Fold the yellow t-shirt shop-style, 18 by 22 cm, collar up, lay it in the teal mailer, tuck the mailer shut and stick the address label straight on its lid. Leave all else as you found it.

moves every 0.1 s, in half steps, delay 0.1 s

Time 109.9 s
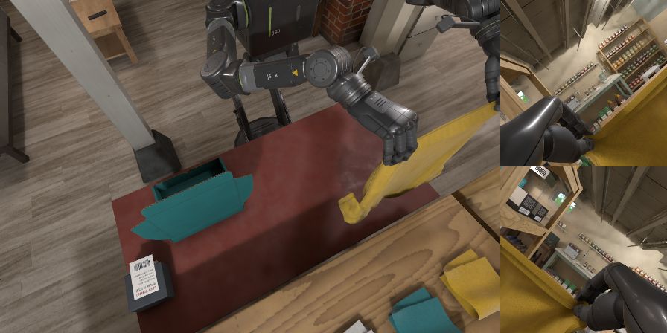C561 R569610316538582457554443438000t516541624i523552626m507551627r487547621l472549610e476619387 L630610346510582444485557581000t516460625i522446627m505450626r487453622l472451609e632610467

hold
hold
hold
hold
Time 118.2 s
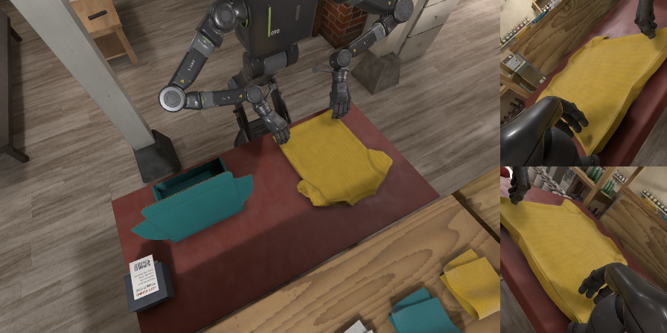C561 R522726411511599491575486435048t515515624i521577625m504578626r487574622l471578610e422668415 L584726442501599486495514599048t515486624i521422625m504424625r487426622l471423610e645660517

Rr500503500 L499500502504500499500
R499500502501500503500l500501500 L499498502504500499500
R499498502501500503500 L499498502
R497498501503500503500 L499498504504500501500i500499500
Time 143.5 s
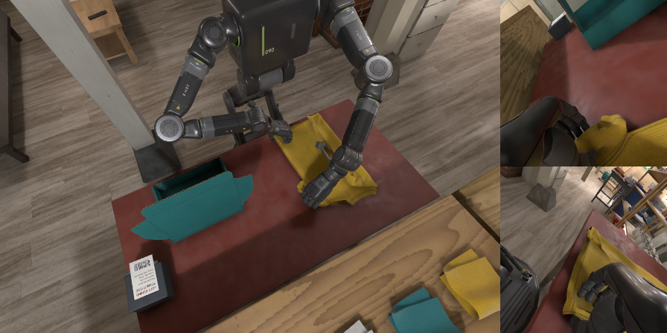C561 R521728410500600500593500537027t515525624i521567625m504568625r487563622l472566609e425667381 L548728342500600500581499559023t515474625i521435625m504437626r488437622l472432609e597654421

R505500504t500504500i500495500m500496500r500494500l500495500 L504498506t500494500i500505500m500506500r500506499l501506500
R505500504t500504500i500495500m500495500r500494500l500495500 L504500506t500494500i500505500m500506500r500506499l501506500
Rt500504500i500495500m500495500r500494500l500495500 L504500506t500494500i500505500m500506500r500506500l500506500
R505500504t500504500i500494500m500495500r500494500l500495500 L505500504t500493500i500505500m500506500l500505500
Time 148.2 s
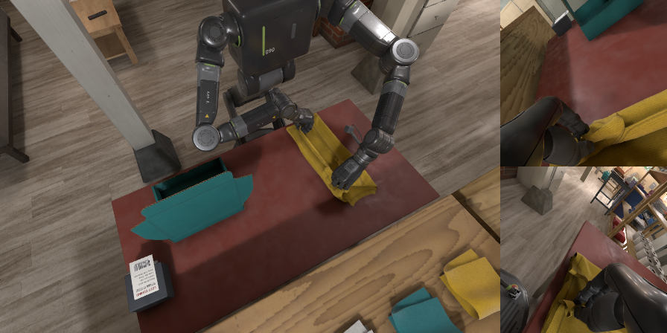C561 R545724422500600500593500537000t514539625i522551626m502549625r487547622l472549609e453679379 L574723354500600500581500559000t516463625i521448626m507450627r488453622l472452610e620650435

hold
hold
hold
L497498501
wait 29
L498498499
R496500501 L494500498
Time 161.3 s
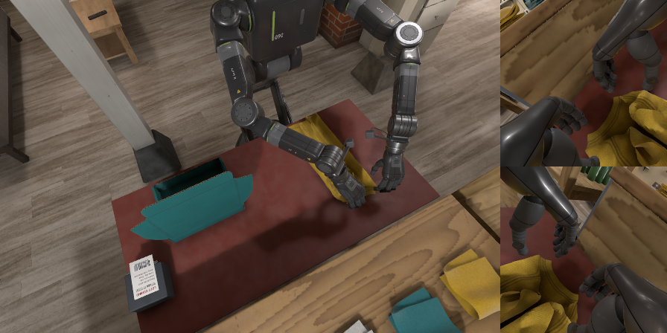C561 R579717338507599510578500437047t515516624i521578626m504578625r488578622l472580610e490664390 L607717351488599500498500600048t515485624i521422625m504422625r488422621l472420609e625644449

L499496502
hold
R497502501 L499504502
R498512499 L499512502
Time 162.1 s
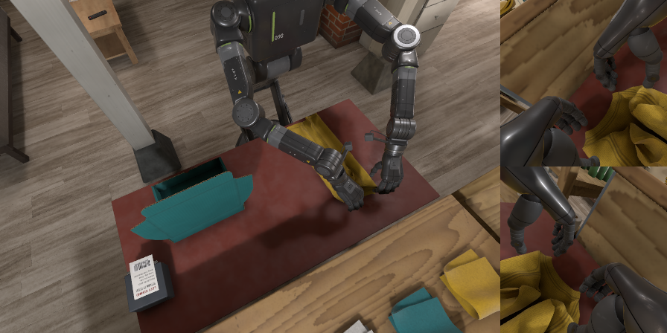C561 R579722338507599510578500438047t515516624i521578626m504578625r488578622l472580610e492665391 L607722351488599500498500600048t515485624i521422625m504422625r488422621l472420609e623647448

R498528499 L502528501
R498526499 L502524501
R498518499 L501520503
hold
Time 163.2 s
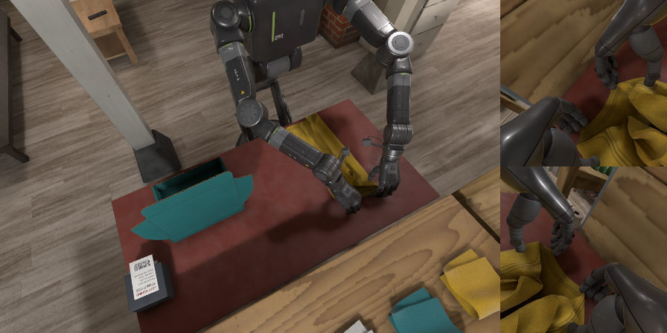C561 R579728337507599510578500438047t515516624i521578626m504578625r488578622l472580610e494667393 L608728351488599500498500600047t515484624i521422625m504422625r488422621l472420609e620652448

Rt500505500i500494500m500495500r500494500l500496500 Lt500495500i500505500m500505500r500505500l500505500
Rt500505500i500494500m500495500r500494500l500496500 Lt500496500i500505500m500504500r500505500l500505500
Ri500494500m500495500r500494500l500496500 Lt500496500i500505500m500504500l500505500
Rt500505500i500494500m500495500r500494500l500496500 Lt500496500i500505500m500504500r500504500l500505500
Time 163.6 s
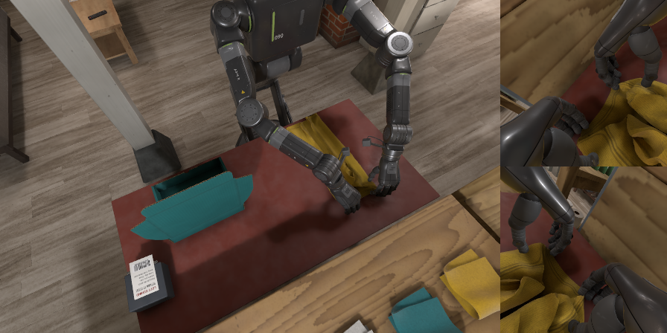C561 R579728337507599510578501437035t515520625i521569626m504571625r488569622l472574609e495667393 L608728351488599500498500600035t515479624i521429625m504429625r488429621l472427609e620652448

Rt500505500i500494500m500495500r500494500l500495500 Lt500496500i500505500m500504500r500504500l500505500
Rt499505500i500494500m500495500r500494500l500495500 Lt499495500i500505500m500504500r500504500l500505500
Rt499506500i500494500m500495500r500494500l501495500 Lt499495500i500505500m500504500r500504500l500506500
Rt499506500i500493500m500495500r500494500l501494500 Lt499495500i500505500m500504500r500504500l500506500
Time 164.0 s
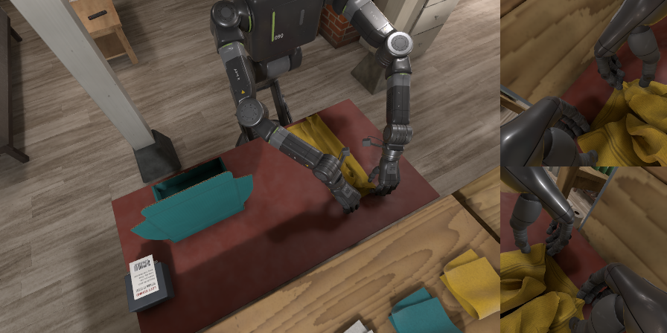C561 R579728337507599510578501437025t515524625i521563626m504565625r488562622l472569610e495667393 L608728351488599500498500600026t515475625i521435625m504433625r488434621l472433609e620652448

Rt500507499i500493499m500495500r500494500l500494500 Lt500495500i500505500m500504500r500504500l501506500
Rt500507499i500492499m499495500r500494499l500494500 Lt500494500i500505500m500504500r500504500l501506500
Rt500507499i500493499m499495500r500494499l500494500 Lt500494500i500506500m500505500r500504500l500506500
Rt500506500i500494500m500495500r500494500l500494500 Lt500494500i500506500r500504500l500506500
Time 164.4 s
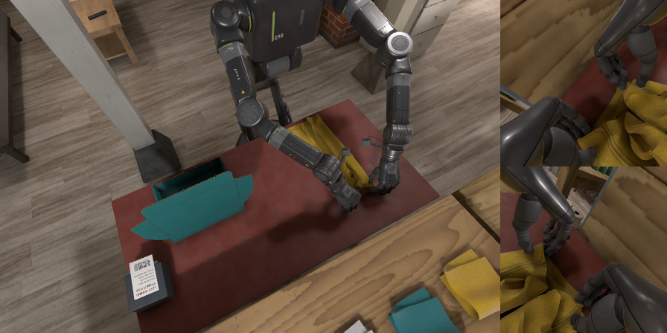C561 R579728337507599510578500437012t515530624i521556626m504559625r488555622l472562610e495667393 L608728351488599500498500600016t515470625i521441626m504438625r488439621l473441609e620652448

Rt500505500i500494500m500495500l500494500 Lt500493499i500506499m500505500r500504500l500506500
Rt500506500i500494499m500494500r500495500l500494500 Lt500493499i500507499m500505500r500505500l500506500
Rt500507499i500494498m500494499l500494500 Lt499493499i500506499m500505500r500505500l500506500
Rt500508499m500494499l500494500 Lt499493500m500505500r500505500
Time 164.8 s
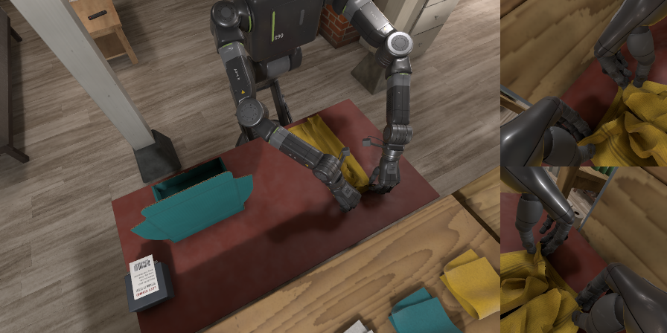C561 R579728337507599510578500438004t515533625i521551626m504553626r488549622l472554610e495667393 L608728351488599500498500600006t516466625i521446626m504443625r488444621l472448610e620652448

Rt500509497i499495498m500498499 Lt499498500i500506499m500505500r500505500
Rt502522492i498487495m501496498 L499500502t499498499i500506499m500506500r500505500
Rt504534485i497480491m501493496 Li500506498m500507499r500505500
Rt505537482i497477489m501491495 Lt500493498i500503499m500503499r500504500
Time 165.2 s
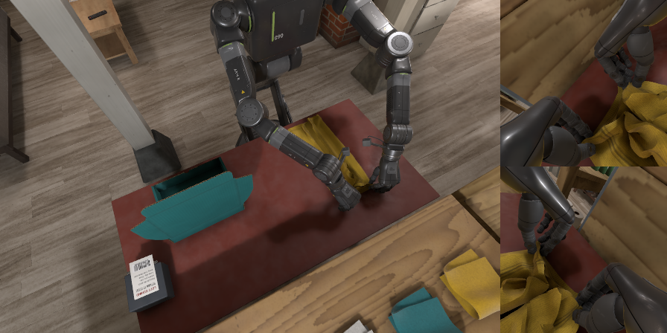C561 R579728337507599510578500438000t515536625i521552626m504550625r488547621l472549610e495667393 L608728350488599500498500600004t516467626i521449626m503448626r488450622l472451610e620652447

Lt501478493i499508497m501504497
Lt503465486i498514494m501507495
Rt505532483 Lt504458480i497519491m501510494
hold
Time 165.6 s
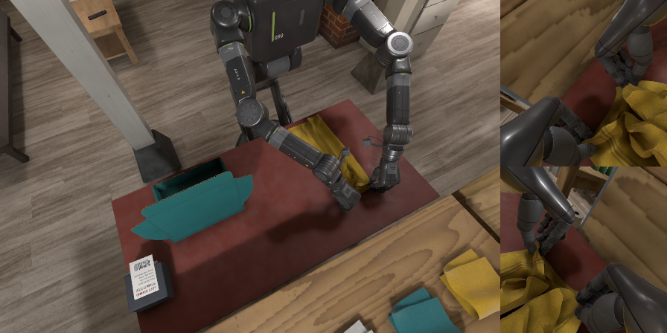C561 R579728337507599510578500437000t514541623i523552626m504545622r488547621l472549610e495667393 L608728350488599500498500600001t516466625i522450625m503448625r488453622l472452610e620652447

Lt504459480
hold
R499494497499500497500 L503494499498500499500
R500482487497502497500 L508482490496500501500i496521490
R503468478496502494500 L514466482494500500500
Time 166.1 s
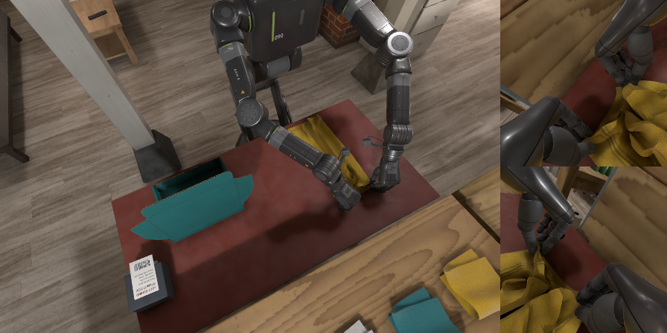C561 R579727336508599509578499437000t514541623i523552626m504545623r488547621l472549610e494667393 L609727350488599499498501600001t516465625i522449626m502449625r488453622l472452610e620652447

R507456473496502494500 L513456479492500499500
R506452477494500492500m501495498 L513452481490498499500
R507450479492500491500 L512450483488498498500e509476499
R506446483490502491500 L511446485487498500500e511474499
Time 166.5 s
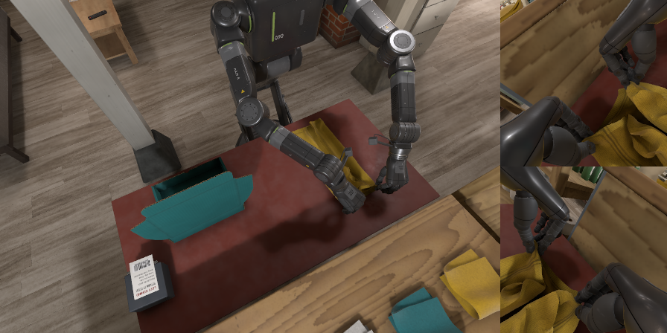C561 R581719331513599505577493437000t514541623i523552626m506546623r488547621l472549610e494664391 L612719345488599493497507600001t516464625i522449626m502449625r488453622l472452610e621649447

R506444487492502491500 L506444487487500500500
R502446494492502491500 L504446495489498501500
R497446503 L498446506
R491446514 L492446516
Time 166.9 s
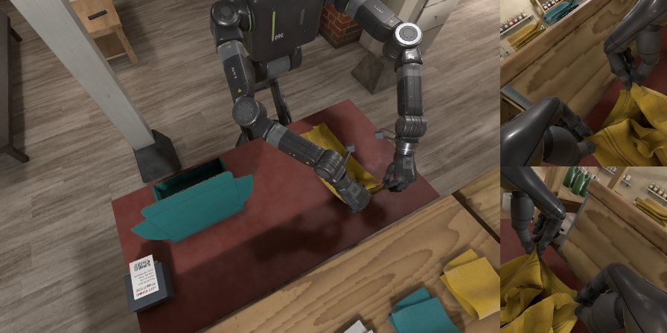C561 R582709329518598500576486437000t514541623i523552626m506546624r488547621l472549610e491662390 L613709343488598486496514599001t516464625i522449626m502449625r488453622l472452610e625643449

R485444527 L486444529
R481446538 L481446540
R476448547e452492486 L476446547
R475452551 L475450551e536454533
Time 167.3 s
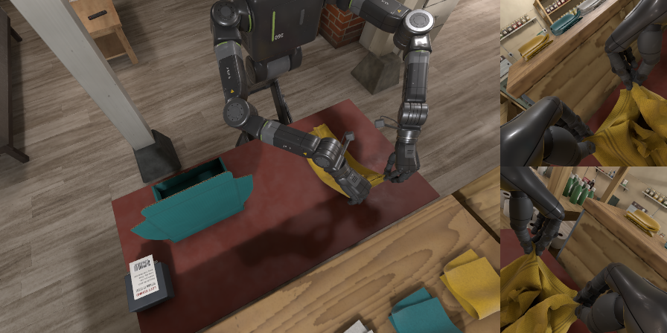C561 R579699335519598500576486436000t514541623i523552626m506546624r488547621l472549610e482661388 L610699349488598486496514599001t516464625i522449626m502449625r488453622l472452610e633635454

R474458553 L474458553e531462529
R474462553502500501500 L472462554e528468530
R474466555 L471466556502502501500e525474531
R471468558503498503500 L470468560
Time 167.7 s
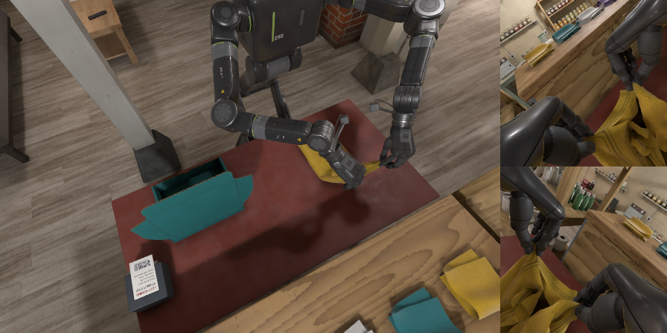C561 R574692344519598500576486436000t514541623i523552626m506546624r488547621l472549610e473661386 L605692359488598486496514599001t516464625i522449626m502449625r488453622l472452610e639628461

R469470563503498503500 L471470562504502499500
R468474565 L468474565
R468478565501500503500 L468476565
R468482565503500503500 L466482565504500501500
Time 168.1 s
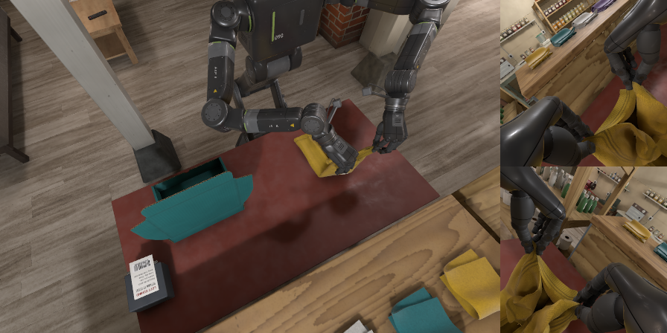C561 R568687356517599501576488436000t514541623i523552626m506546624r488547621l472549610e466661387 L599687371488599487497512599001t516464625i522449626m502449625r488453622l472452610e643625468

R468488565 L467490563e516492528
R469494563503498503500 L469496563504500499500e512490523
R469500562503498503500 L469502563504502499500
R471506562504498506500 L469506562506502500500
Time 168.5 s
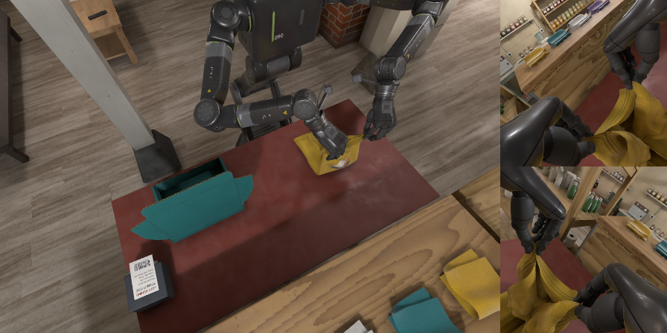C561 R562686369516599503577490437000t514541623i523552626m506546624r488547621l472549610e460662388 L593686383488599490497510599001t516464625i522449626m502449625r488453622l472452610e646623473

R470514560 L469514562
R472518558503500505500 L470518560506500500500
R473522556503500503500 L471520556506500500500
R473522556505500504500 L474522555506500500500
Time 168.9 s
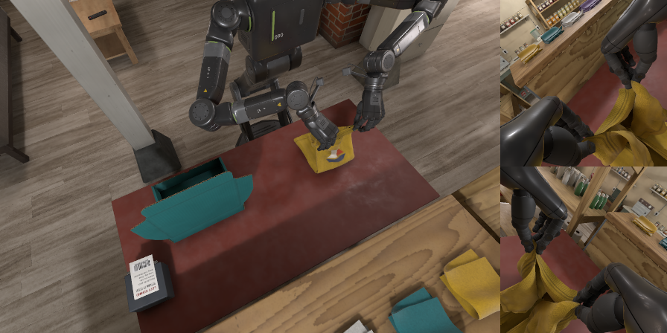C561 R557689380513599505577493437000t514541623i523552626m506546624r488547621l472549610e455664390 L588689394488599493497506600001t516464625i522449626m502449625r488453622l472452610e648626477

R474522553505498504500 L475522551506502502500e505506510
R476522549503498505500e483506507 L476522549504502501500
R477524545 L476524547504502499500
R477524543501500503500 L477524545504500499500
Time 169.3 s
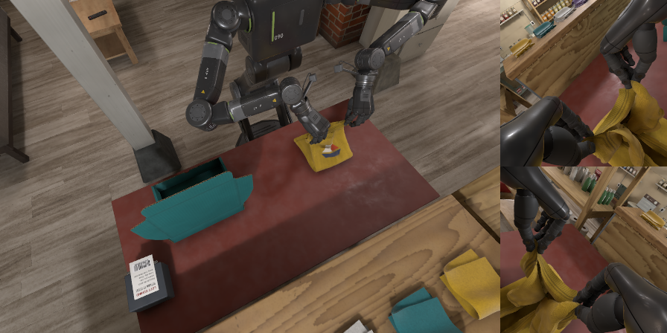C561 R552694389510599507578496437000t514541623i523552626m506546624r488547621l472549610e451666392 L583694404488599496498504600001t516464625i522449626m502449625r488453622l472452610e649628478

R480528542503500503500 L480528542
R481528540 L481530540502500501500
R481530538 L481532538502500501500
R481532538501500503500 L482532536504500499500
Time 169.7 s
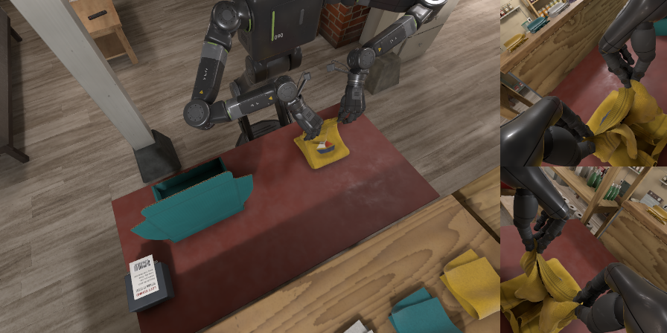C561 R548700396509599508578498437000t514541623i523552626m506546624r488547621l472549610e448669395 L579700411488599498498502600001t516464625i522449626m502449625r488453622l472452610e649632480

R481534538 L482534536
R486528531 L484530530
R492518518502498501500
L498504508
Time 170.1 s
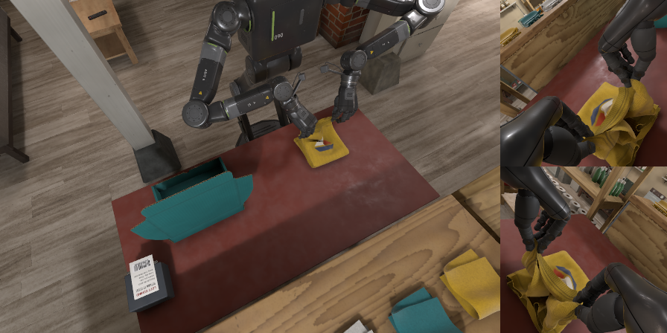C561 R546705402508599509578500437000t514541623i523552626m506546624r488547621l472549610e446672398 L576705417488599500498500600001t516464625i522449626m502449625r488453622l472452610e649637480

hold
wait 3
R498498499 L500498500
R498500499 L500500500
hold
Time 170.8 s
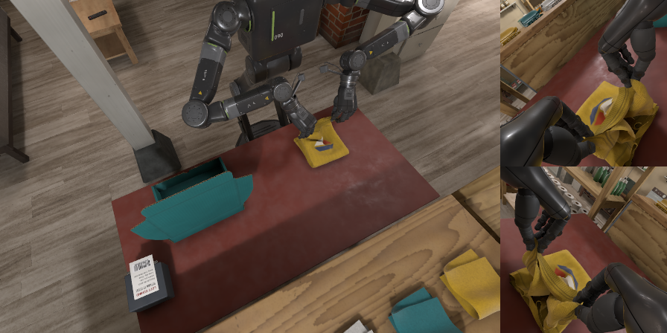C561 R546705402508599510578500438000t514541623i523552626m506546624r488547621l472549610e446672398 L577706417488599500498500600001t516464625i522449626m502449625r488453622l472452610e649637480

hold
hold
R506486489 L506486489
R510474476498502499500 L511474478
R515464467 L515464467498500499500e502468494
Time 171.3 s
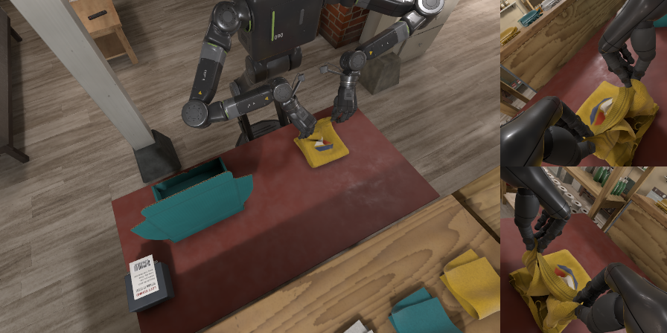C561 R546704401508599510578500437000t514541623i523552626m506546624r488547621l472549610e447671397 L577705416488599500498500600001t516464625i522449626m502449625r488453622l472452610e649636480

R514468469499500497500 L515466467e500472494
R517466468 L517466468498500499500e501470496
R518468466499500497500 L517468468497500501500e501476498
R518468464 L518468466496500501500e497476495
